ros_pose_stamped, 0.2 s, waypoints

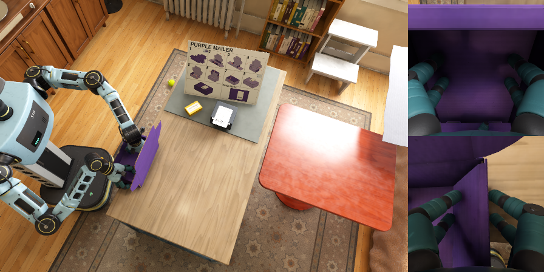R 527 -145 823, 59 -7 -80, -22 -97 -8, 32, tips 18 -25 130, 19 23 130, -19 27 130, -19 -38 131. L 532 10 802, 1 0 -100, 98 -21 1, 80, tips 19 48 132, 19 -49 131, -19 -47 131, -19 50 131. Base. Camera 843 -471 2094, 0 43 -90, 99 10 5
right_pose: {position: {x: 0.5268, y: -0.1445, z: 0.8235}, orientation: {x: -0.942, y: 0.118, z: -0.315, w: 0.003}}
right_gripper: {position: 0.0323}
right_thumb: {thumb_x: 0.0185, thumb_y: -0.0252, thumb_z: 0.1299}
right_index: {index_x: 0.0186, index_y: 0.0233, index_z: 0.1300}
right_middle: {middle_x: -0.0186, middle_y: 0.0274, middle_z: 0.1305}
right_ring: {ring_x: -0.0186, ring_y: -0.0384, ring_z: 0.1309}
left_pose: {position: {x: 0.5320, y: 0.0103, z: 0.8015}, orientation: {x: 0.779, y: 0.627, z: 0.002, w: 0.002}}
left_gripper: {position: 0.0803}
left_thumb: {thumb_x: 0.0187, thumb_y: 0.0479, thumb_z: 0.1316}
left_index: {index_x: 0.0186, index_y: -0.0486, index_z: 0.1309}
left_middle: {middle_x: -0.0186, middle_y: -0.0473, middle_z: 0.1308}
left_ring: {ring_x: -0.0186, ring_y: 0.0499, ring_z: 0.1314}
base: {forward: 0.0000, left: 0.0000, turn_left: 0.000}

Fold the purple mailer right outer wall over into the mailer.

right_pose: {position: {x: 0.5303, y: -0.1471, z: 0.8157}, orientation: {x: -0.953, y: 0.104, z: -0.285, w: -0.029}}
right_gripper: {position: 0.0111}
right_thumb: {thumb_x: 0.0185, thumb_y: -0.0207, thumb_z: 0.1291}
right_index: {index_x: 0.0186, index_y: 0.0177, index_z: 0.1290}
right_middle: {middle_x: -0.0186, middle_y: 0.0221, middle_z: 0.1292}
right_ring: {ring_x: -0.0186, ring_y: -0.0297, ring_z: 0.1307}
left_pose: {position: {x: 0.5324, y: 0.0112, z: 0.7922}, orientation: {x: 0.781, y: 0.624, z: 0.001, w: 0.001}}
left_gripper: {position: 0.0837}
left_thumb: {thumb_x: 0.0187, thumb_y: 0.0497, thumb_z: 0.1317}
left_index: {index_x: 0.0186, index_y: -0.0497, index_z: 0.1311}
left_middle: {middle_x: -0.0186, middle_y: -0.0497, middle_z: 0.1310}
left_ring: {ring_x: -0.0186, ring_y: 0.0496, ring_z: 0.1306}
